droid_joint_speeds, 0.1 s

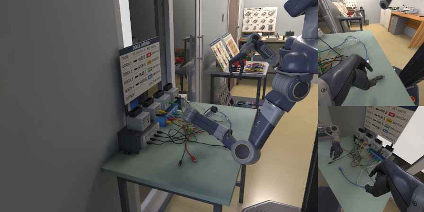R joints 84 63 -49 109 100 -100 3, 364 -300 274, -16 34 -93, 91 42 0, 15, tips 15 26 124, 16 68 125, 7 44 74, -10 41 66, -21 39 60. L joints 38 37 -60 81 82 -104 -40, 354 87 55, -57 -5 -82, -9 100 0, 12, tips 15 -28 124, 15 -66 125, 7 -43 74, -10 -40 66, -22 -40 59. Torso joints 551. Base. Camera 113 1240 714, 42 -83 -38, -90 -43 -6

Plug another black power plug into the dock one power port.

[0.00, 0.00, 0.00, 0.00, 0.00, 0.00, 0.00, 0.84, 0.000, 0.000, 0.000, 0.000, 0.000, 0.000, 0.000, 0.000, 0.000, 0.000, 0.000, 0.000, 0.000, 0.000, 0.000, 0.09, -0.12, -0.07, -0.04, -0.11, 0.03, -0.14, 0.87, 0.000, 0.000, 0.000, 0.000, 0.000, 0.000, 0.000, 0.000, 0.000, 0.000, 0.000, 0.000, 0.000, 0.000, 0.000, 0.001, 0.000, 0.000, 0.00]
